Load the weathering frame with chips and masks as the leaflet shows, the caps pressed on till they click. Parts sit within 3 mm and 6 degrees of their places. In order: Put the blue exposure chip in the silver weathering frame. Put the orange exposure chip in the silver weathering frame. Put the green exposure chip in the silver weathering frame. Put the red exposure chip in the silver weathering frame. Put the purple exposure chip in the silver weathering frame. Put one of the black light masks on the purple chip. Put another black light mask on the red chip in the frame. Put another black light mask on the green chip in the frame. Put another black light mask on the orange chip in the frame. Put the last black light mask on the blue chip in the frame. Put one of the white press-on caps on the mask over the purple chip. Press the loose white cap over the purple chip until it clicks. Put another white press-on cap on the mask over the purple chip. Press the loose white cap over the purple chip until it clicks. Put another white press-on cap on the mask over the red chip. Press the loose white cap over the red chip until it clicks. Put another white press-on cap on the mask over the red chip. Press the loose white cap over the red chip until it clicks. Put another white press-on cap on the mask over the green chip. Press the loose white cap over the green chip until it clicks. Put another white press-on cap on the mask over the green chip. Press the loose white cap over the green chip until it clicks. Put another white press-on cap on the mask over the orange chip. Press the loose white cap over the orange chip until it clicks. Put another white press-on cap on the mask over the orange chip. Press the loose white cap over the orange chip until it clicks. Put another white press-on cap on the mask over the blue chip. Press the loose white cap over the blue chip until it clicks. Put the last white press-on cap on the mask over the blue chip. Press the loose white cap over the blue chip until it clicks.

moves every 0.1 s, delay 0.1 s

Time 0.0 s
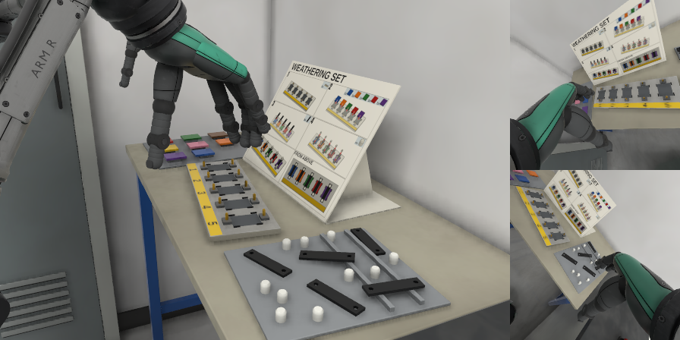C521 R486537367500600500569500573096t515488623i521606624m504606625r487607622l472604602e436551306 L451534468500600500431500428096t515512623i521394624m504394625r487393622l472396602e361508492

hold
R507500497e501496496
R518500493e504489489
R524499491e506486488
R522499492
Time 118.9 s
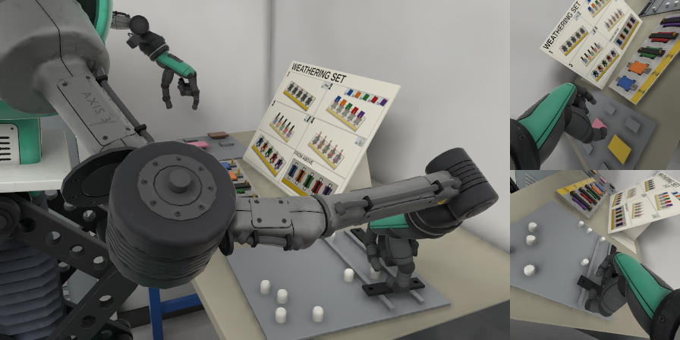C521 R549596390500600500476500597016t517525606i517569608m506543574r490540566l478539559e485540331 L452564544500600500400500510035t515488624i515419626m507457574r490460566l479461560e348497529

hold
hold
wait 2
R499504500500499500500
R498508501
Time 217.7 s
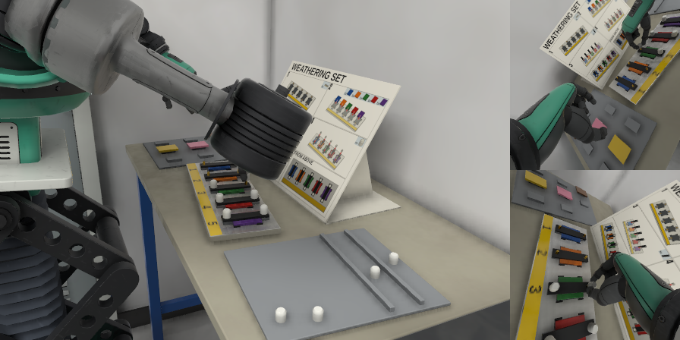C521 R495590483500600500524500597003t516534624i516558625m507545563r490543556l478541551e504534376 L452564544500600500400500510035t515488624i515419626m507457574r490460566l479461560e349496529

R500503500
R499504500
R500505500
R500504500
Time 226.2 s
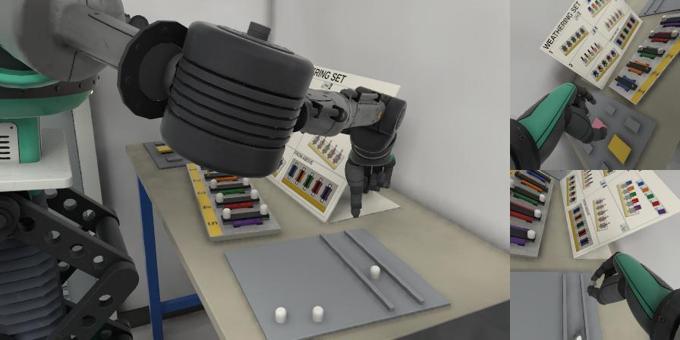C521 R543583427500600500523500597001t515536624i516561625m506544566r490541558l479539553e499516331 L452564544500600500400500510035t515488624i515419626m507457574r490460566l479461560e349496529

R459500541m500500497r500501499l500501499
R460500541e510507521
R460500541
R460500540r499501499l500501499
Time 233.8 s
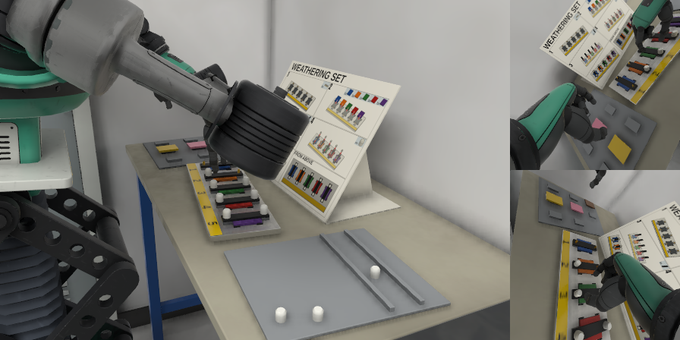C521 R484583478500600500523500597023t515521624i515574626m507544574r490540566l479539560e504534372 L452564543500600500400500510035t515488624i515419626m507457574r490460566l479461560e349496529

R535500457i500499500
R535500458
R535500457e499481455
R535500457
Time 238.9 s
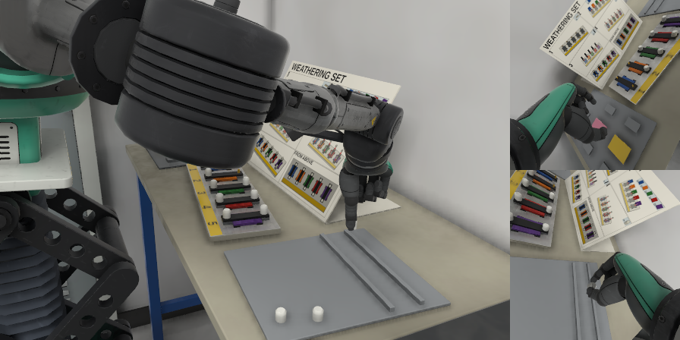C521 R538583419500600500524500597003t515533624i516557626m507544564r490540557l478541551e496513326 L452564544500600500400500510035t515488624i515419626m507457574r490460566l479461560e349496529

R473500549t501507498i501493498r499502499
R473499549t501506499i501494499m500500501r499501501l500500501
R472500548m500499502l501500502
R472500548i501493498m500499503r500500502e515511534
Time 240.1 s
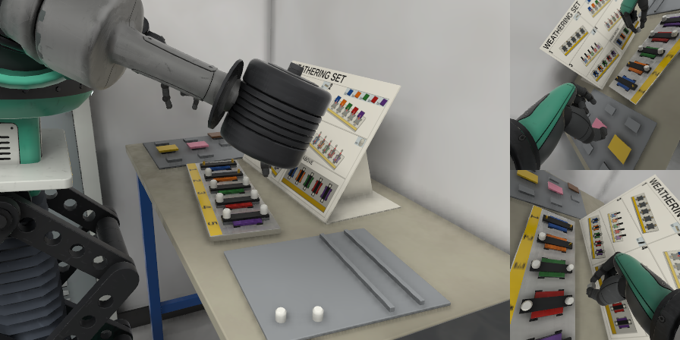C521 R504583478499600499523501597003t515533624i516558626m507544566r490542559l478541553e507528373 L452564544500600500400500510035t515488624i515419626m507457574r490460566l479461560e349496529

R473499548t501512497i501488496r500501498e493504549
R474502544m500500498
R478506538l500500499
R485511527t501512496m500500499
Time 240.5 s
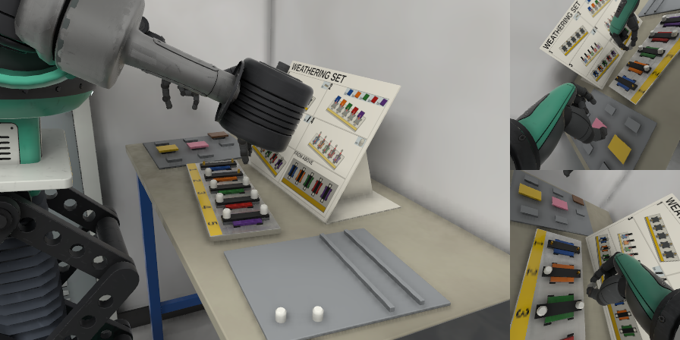C521 R494583495500600499523501597003t515533625i516557626m507545564r490543557l478542552e504529387 L452564544500600500400500510035t515488624i515419626m507457574r490460566l479461560e349496529

R492512514
R498510504
R500506500t501508498i502491497
R500503500t501505499i501494498m500500501l501500501
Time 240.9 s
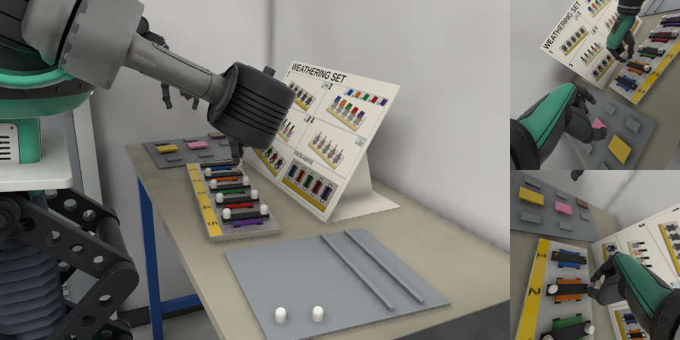C521 R490588502500600499523501597003t515533624i516558626m507545563r490543556l478541551e500532395 L452564544500600500400500510035t515488624i515419626m507457574r490460566l479461560e349496529

Rm500499502r500499501l501500502
Rr500499502l501499502
Rm500499502
hold
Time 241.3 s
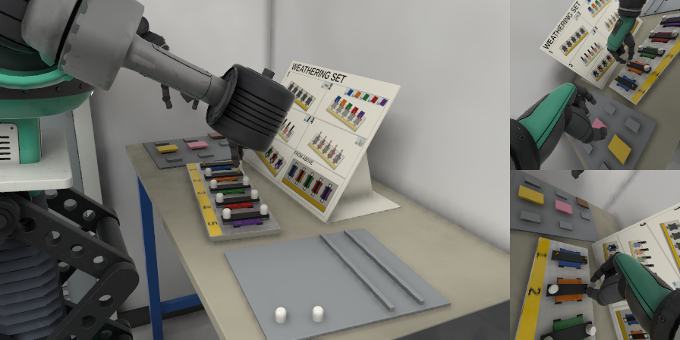C521 R490588502500600500523500597003t516532625i516558626m507544566r490542558l479540553e500532395 L452564544500600500400500510035t515488624i515419626m507457574r490460566l479461560e349496529

hold
R500500499
R500502499
R500503499
R500504500
R500504500
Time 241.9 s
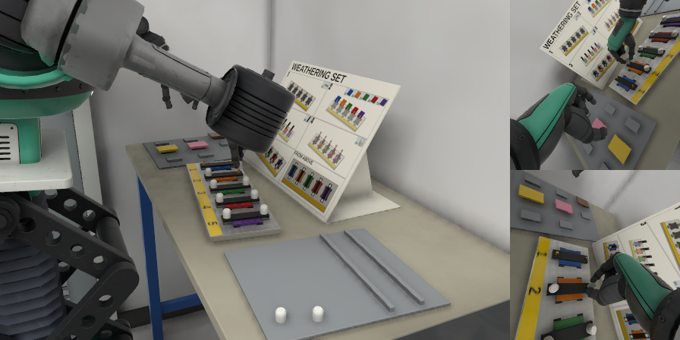C521 R490589502500600500523500597003t516532625i516558626m507544566r490542558l479540553e500533395 L452564544500600500400500510035t515488624i515419626m507457574r490460566l479461560e349496529

R499504500
R500503500
R500503500
R500503499
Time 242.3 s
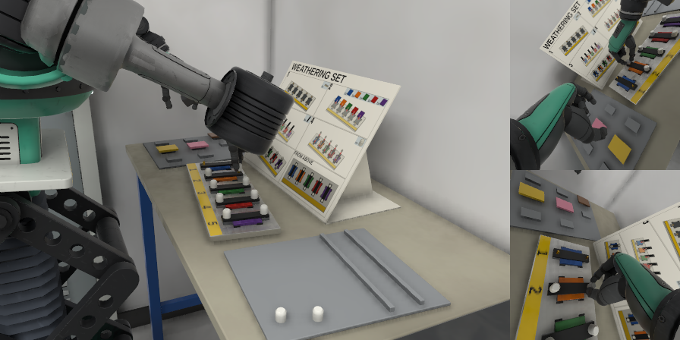C521 R490591502500600500523500597003t516532625i516557626m507544566r490542558l479540553e500533395 L452564544500600500400500510035t515488624i515419626m507457574r490460566l479461560e349496529

R500504499
R500504500
hold
R500499500t499507498i501494498m499500501r500500501l500500501
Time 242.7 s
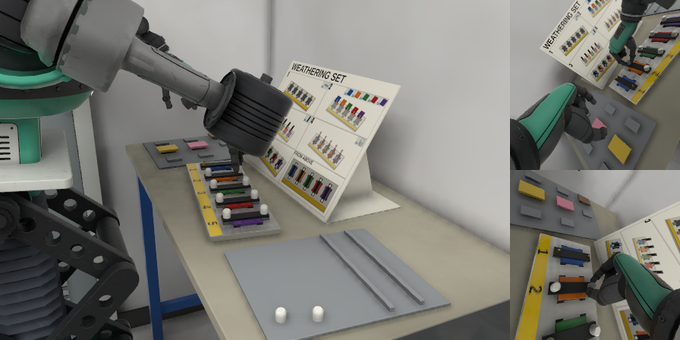C521 R490592502500600500523500597003t516532625i516557626m507544566r490542558l479540553e499534395 L452564543500600500400500510035t515488624i515419626m507457574r490460566l479461560e349496529

hold
hold
Rt500507498
hold
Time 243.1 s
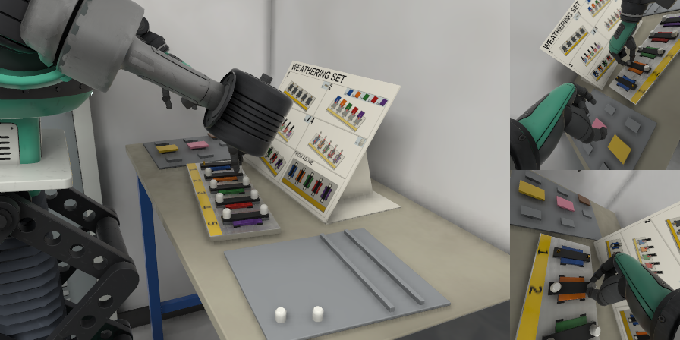C521 R490592502500600500523500597003t515532625i516557626m506544567r490542559l478540554e499534395 L452564544500600500400500510035t515488624i515419626m507457574r490460566l479461560e349496529

hold
Rt500504499i500497499
Rt500499500i500499500
R500499500i500501500
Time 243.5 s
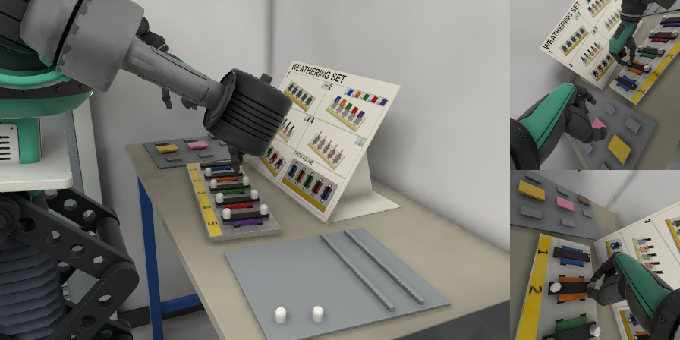C521 R490592502500600500523500597004t515532625i516558626m506544567r490542559l478540554e499534395 L452564544500600500400500510035t515488624i515419626m507457574r490460566l479461560e349496529

Rt500498500i500502500
Rt500498500i500502500
R500498499t500497500i500503500
R500492499i499505500m500500501r500500501l500500501
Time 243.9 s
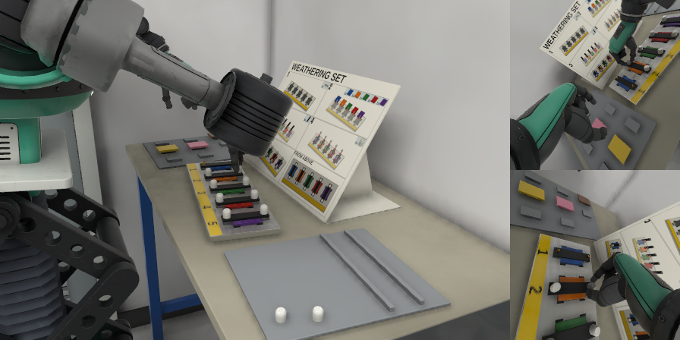C521 R490592502500600500523500597007t515529625i516560626m506544567r490542559l478540554e500534395 L452564544500600500400500510035t515488624i515419626m507457574r490460566l479461560e349496529

R500487497t500500499m500500502r500499503l500499502
R499489492t500501500m500501504r500499505l500499504
R499494487l501499504
R499498488t500501500m500500502r500499503
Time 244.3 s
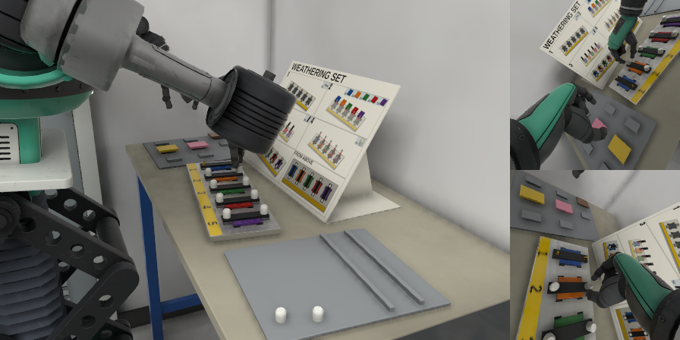C521 R490588500500600500523500597010t515529624i515564626m506544570r490541563l478539557e501533392 L452564544500600500400500510035t515488624i515419626m507457574r490460566l479461560e349496529

R500501493m500500502r500500502
R500506497500500500500m500500502r500500501l500500501
R500509498m500500502
hold
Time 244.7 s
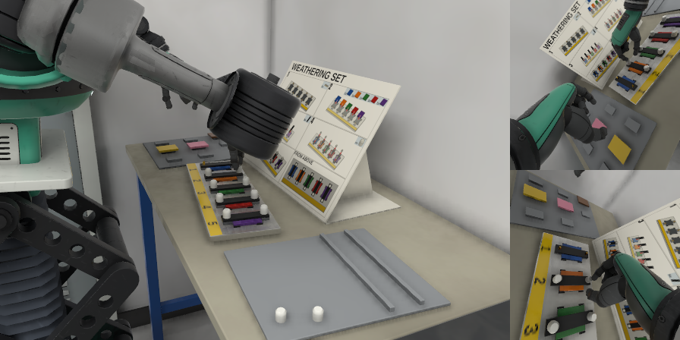C521 R490588497500600500523500597010t515530624i515564626m506544572r490540566l479539559e501533390 L452564543500600500400500510035t515488624i515419626m507457574r490460566l479461560e349496529

R500506498m500500501
hold
hold
R501493493t500494500i500506500
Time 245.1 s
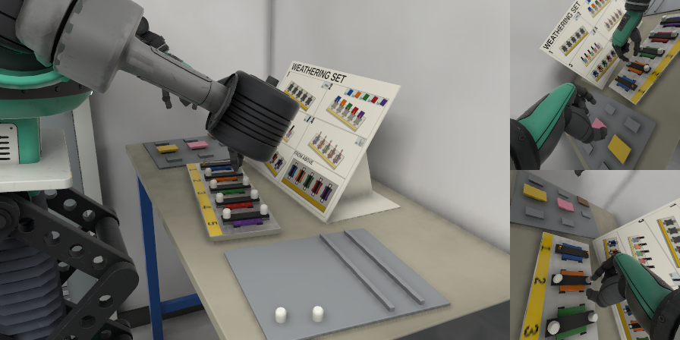C521 R490589497500600501523499597009t515530624i515564625m506544573r490540566l479539559e501534389 L452564543500600500400500510035t515488624i515419626m507457574r490460566l479461560e349496529

R502483485t500491500i500511500
R505480471m500499501
R507488455i500504500e511491457
R508495445e509492447
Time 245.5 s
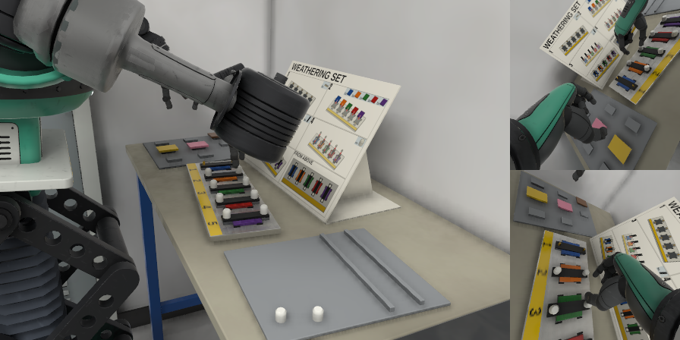C521 R492583486500600500523500597022t515521624i515574625m506543574r490540566l479539560e505531379 L452564544500600500400500510035t515488624i515419626m507457574r490460566l479461560e349496529

R509498443i500499500e504492444
R508500443e499492443
R509500443e495488443
R509501443e491486443
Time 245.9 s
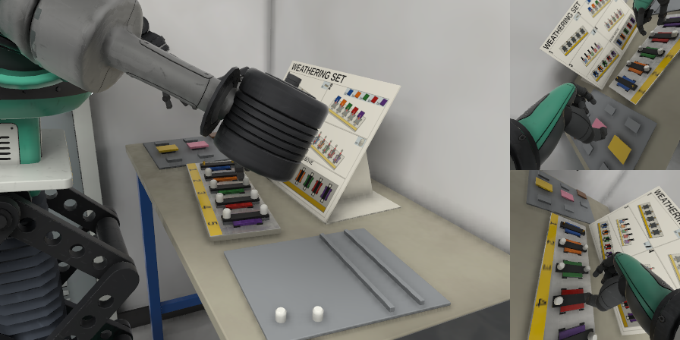C521 R495582466500600501523499597023t515521624i515573625m506543575r490540566l479539560e506529361 L452564544500600500400500510035t515488624i515419626m507457574r490460566l479461560e349496529

R509501443e487483444
R508501443e483480445
R508501443499500500500e479477447
R508500443
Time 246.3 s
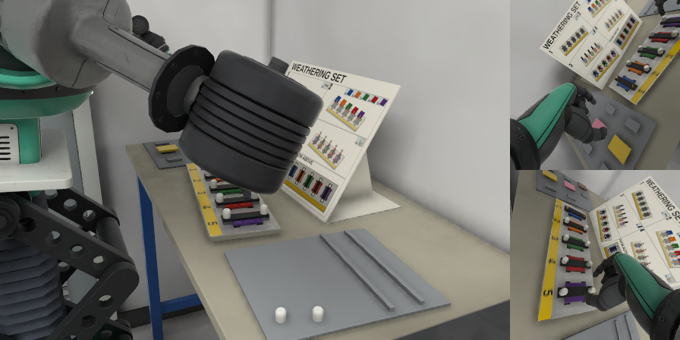C521 R499583441500600500523500597023t515521624i515573625m506543575r490540566l479539560e499520333 L452564543500600500400500510035t515488624i515419626m507457574r490460566l479461560e349496529

R509500443
R509500443
R509500444
R508500444
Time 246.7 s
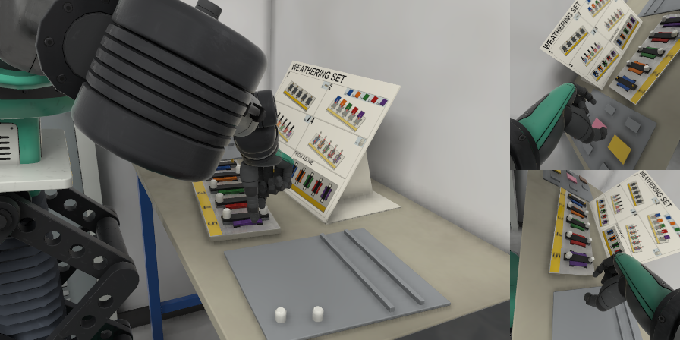C521 R503583418501600500523500597023t515521624i515573625m506543575r490540566l479539560e486508314 L452564543500600500400500510035t515488624i515419626m507457574r490460566l479461560e349496529

R508500444
R508500444
R509500444
R509501443
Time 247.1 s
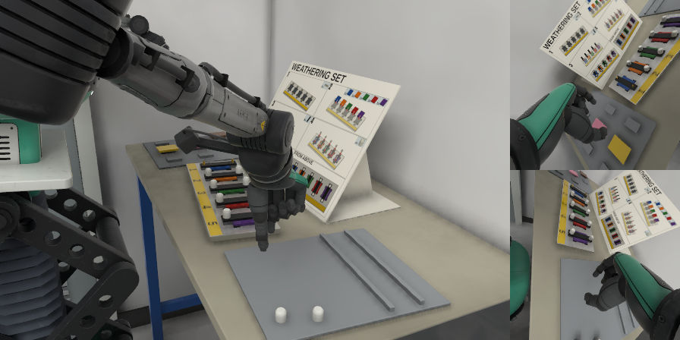C521 R506583395500600500524500597023t515521624i515573625m506543575r490540566l479539560e470496304 L452564544500600500400500510035t515488624i515419626m507457574r490460566l479461560e349496529

R508503445e467481489
R507511455
R505519467
R503521481
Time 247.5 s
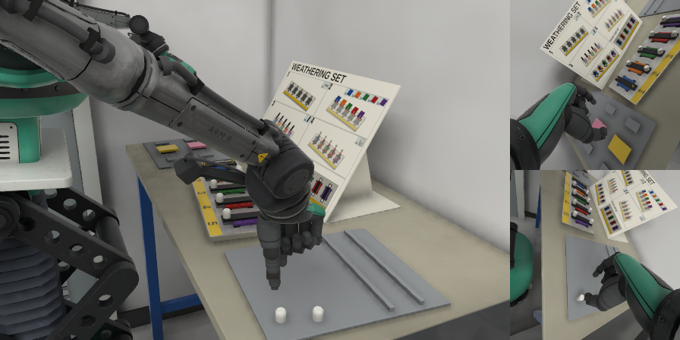C521 R509585378500600500524500597023t515521624i515573625m506543575r490540566l479539560e461491301 L452564543500600500400500510035t515488624i515419626m507457574r490460566l479461560e349496529

R501516493
R500509499
R499505500
R500502500
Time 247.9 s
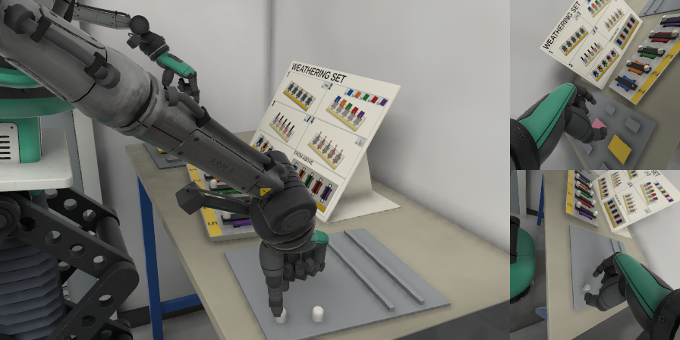C521 R510591375500600500524500597023t515521624i515573625m506543575r490540566l479539560e462492301 L452564544500600500400500510035t515488624i515419626m507457574r490460566l479461560e349496529

hold
hold
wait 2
R500506501t500505500i500495500
R500512501
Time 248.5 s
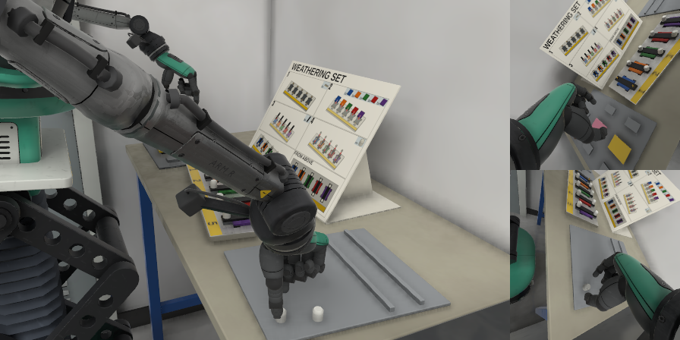C521 R510592375500600500524500597022t515521624i515573625m506543575r490540566l479539560e463493301 L452564544500600500400500510035t515488624i515419626m507457574r490460566l479461560e349496529

R500514501i500495500
R500511501t500504500i500495500
R500506500t500504500i500495500
Rt500504500i500494500
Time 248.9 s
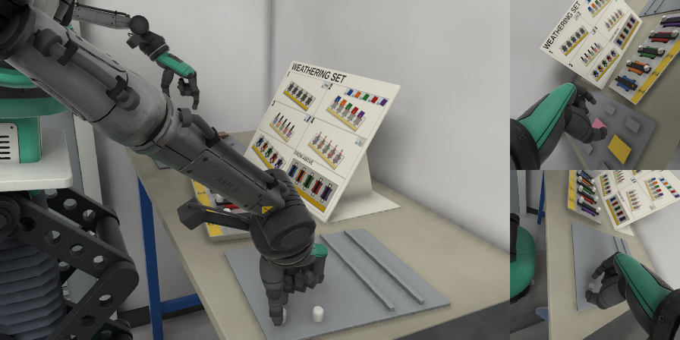C521 R510596375500600500524500597014t515526624i515568626m506543574r490540566l479539560e465495302 L452564543500600500400500510035t515488624i515419626m507457574r490460566l479461560e349496529

Rt500504500i500494500
Rt500504500i500494500
Rt500504500i501494500
Rt500504500
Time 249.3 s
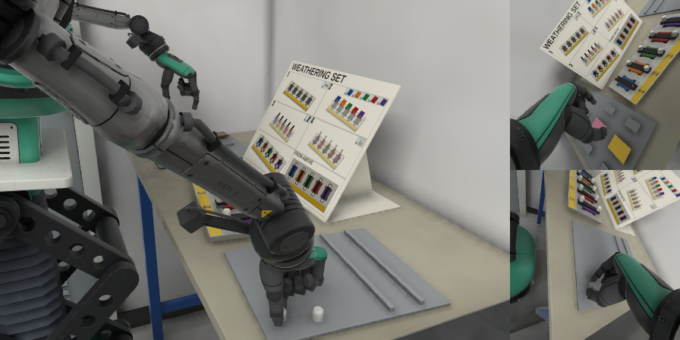C521 R510597375500600500524500597005t515531624i516560626m506543574r490540566l479539560e465495302 L452564544500600500400500510035t515488624i515419626m507457574r490460566l479461560e349496529

Rt500502499i501496499
Rt501506498i501493497m500500498r500500499l500500499
Rt501511497i501489496m500500497r500500497l501500497
Rt501512496i501489496m500500497
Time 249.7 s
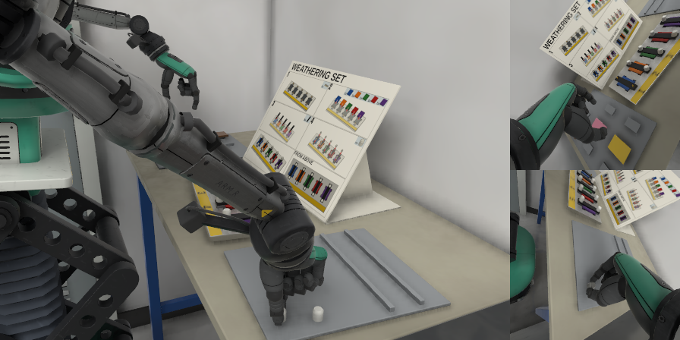C521 R510597375500600500524500597004t515531624i516558626m506543574r490540565l479539559e465495302 L452564544500600500400500510035t515488624i515419626m507457574r490460566l479461560e349496529

R500500500t501512496m500500497r500500497l501501497
R500492500m500500497r500500497l501500497
R500478500t501509498i502491497m500500497l500500498
R497467509t501506499i501494498m500500497r500500497l500500498
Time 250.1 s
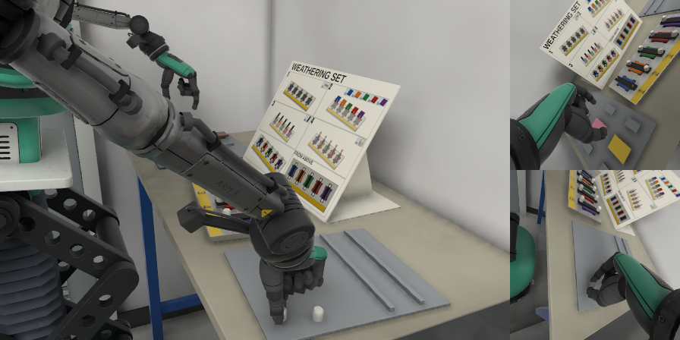C521 R510596375500600500524500597003t515533624i516557625m506543570r490540562l479540555e465494302 L452564543500600500400500510035t515488624i515419626m507457574r490460566l479461560e349496529

R493465523t501505499i501495499m500500497
R489474539r499501499l500501499
R487487549m500501499
R485497555
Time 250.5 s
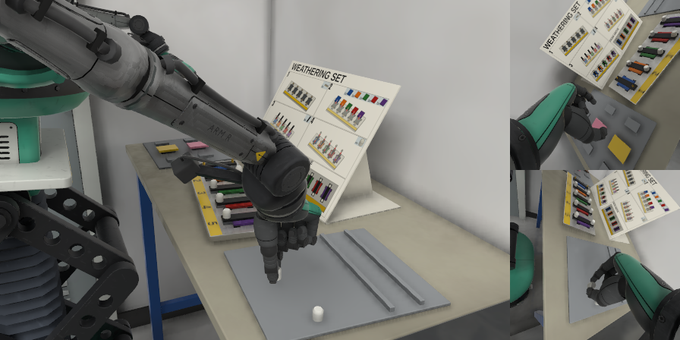C521 R507583386500600500523500597004t515532624i516558626m506544567r490541559l479540553e465493302 L452564544500600500400500510035t515488624i515419626m507457574r490460566l479461560e349496529

R484499556r500501500
R484499557
R484499556t501507498i501493498
R484500556t501509498i501492497m500500499r500501499l500501499
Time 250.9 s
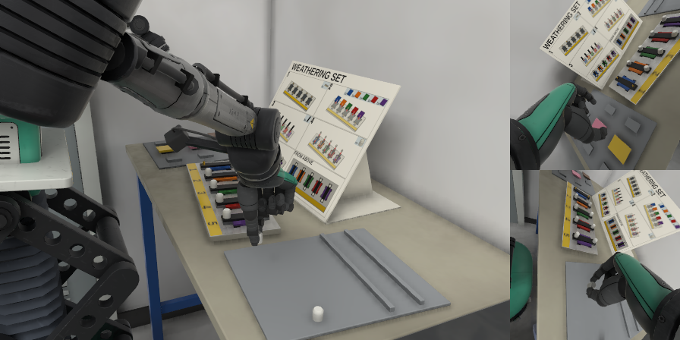C521 R501583405500600500523500597004t515532624i516558626m506545566r490541559l479540553e476501307 L452564543500600500400500510035t515488624i515419626m507457574r490460566l479461560e349496529

R484500556i501491497m500500498r500501498e539533537
R484500556t501511497i501490496m500500497l500501498e538532543
R484499556t502512496i502489496r500501498
R483499556
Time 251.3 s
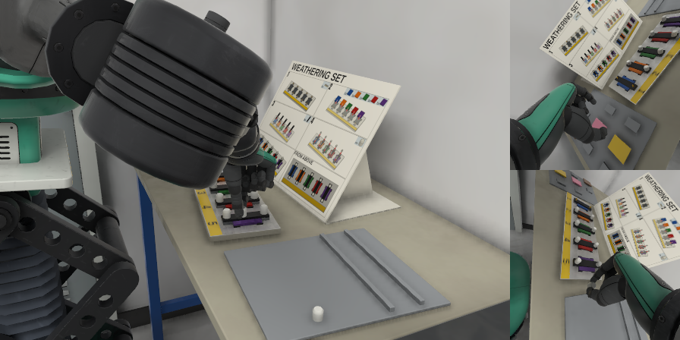C521 R493583431500600499523501597003t515532624i516557625m507545564r490542557l478542552e495518327 L452564543500600500400500510035t515488624i515419626m507457574r490460566l479461560e349496529

R483499556
R483499556t501511497
R484499556e514522559
R484499556e510517560
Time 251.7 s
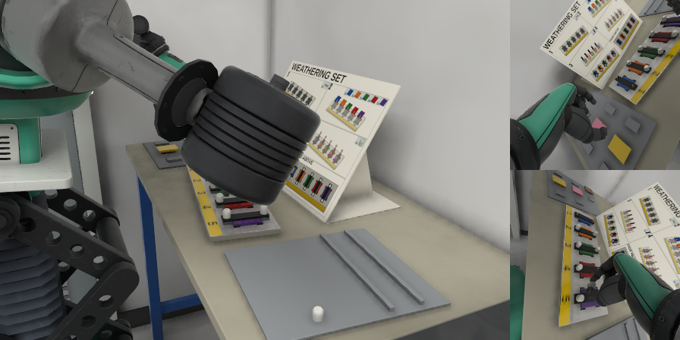C521 R486583453500600499523501597003t516533624i517557625m507545563r490543556l478542551e503529350 L452564544500600500400500510035t515488624i515419626m507457574r490460566l479461560e349496529

R484500555e505514560
R483500555e500513559
R483500555e496510558
R483499556501500500500e492507557
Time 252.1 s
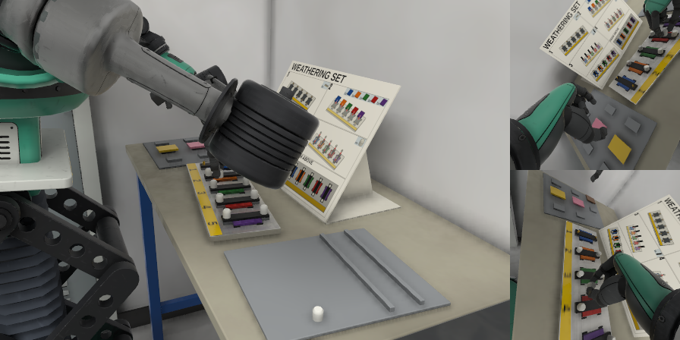C521 R479583476500600499523501597003t516533624i517557625m507545563r490543556l478542551e503534375 L452564544500600500400500510035t515488624i515419626m507457574r490460566l479461560e349496529

R484499555e488504556
R484499555e485502554
R484500555e481499553
R485502552e479498548
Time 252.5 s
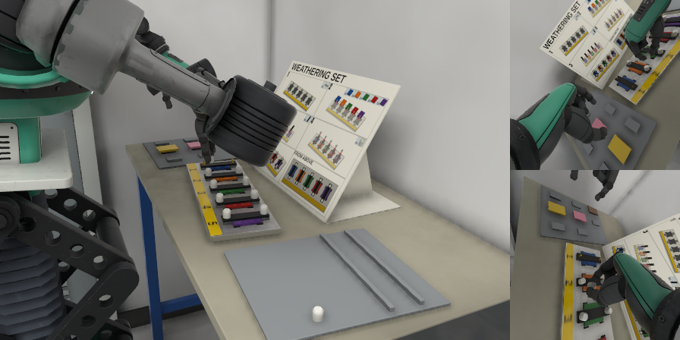C521 R473583496500600499523501597003t516533624i517557625m507545563r490543556l478542551e499535392 L452564544500600500400500510035t515488624i515419626m507457574r490460566l479461560e349496529

R487506546
R491511532
R496513517
R500511505
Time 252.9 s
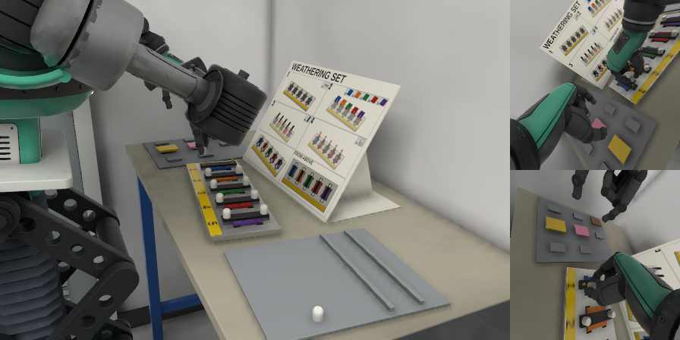C521 R467585515500600499523501597003t516533624i517557625m507545563r490543556l478542551e489535411 L452564544500600500400500510035t515488624i515419626m507457574r490460566l479461560e349496529

R501508500t502510497i501492497
Rt501506498i500495498
Rt501505499i500496499m500500501r500499501l501500501
Rm500500502r500499502l501499502
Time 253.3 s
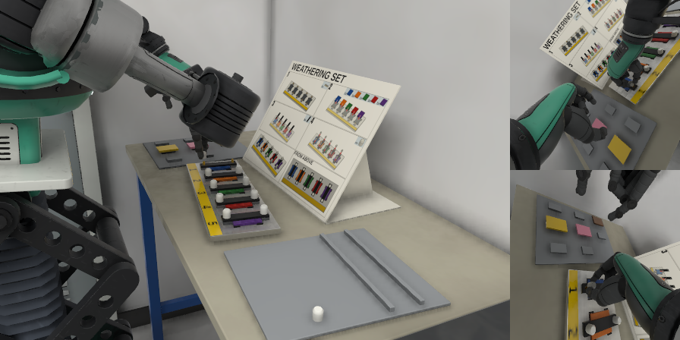C521 R467588516500600500523500597004t516533624i516558625m507545563r490543556l478542551e489536411 L452564543500600500400500510035t515488624i515419626m507457574r490460566l479461560e349496529

Rm500500503
Rr500500502
hold
R500500500
